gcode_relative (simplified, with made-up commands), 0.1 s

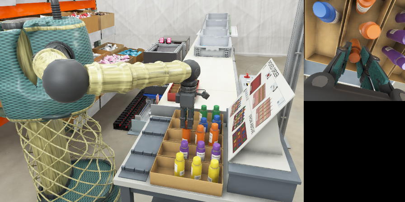R 663 -379 125, 0 0 -100, -27 -96 0, 24. Base. Camera 522 -1269 631, -1 91 -41, 100 0 -2

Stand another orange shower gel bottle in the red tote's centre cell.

G91 G1 X0.1 Y-0.6 Z8.2 A0.0 B0.0 C0.0 S0.5
